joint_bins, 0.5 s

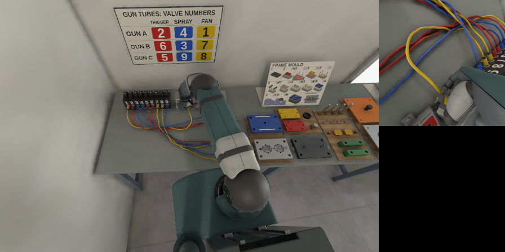R joints -7 78 64 23 -90, 691 43 42, 27 -57 -77, 6 81 -58, 0, tips 19 38 105, 19 55 107, 7 44 63. Torso joints 832. Base. Head -10 59. Camera 7 161 948, 51 -9 -86, -17 -98 0

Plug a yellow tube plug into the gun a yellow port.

124 113 148 121 134 37 126 108 135 124 149 135 128 127 135 128 128 128 128 128 128
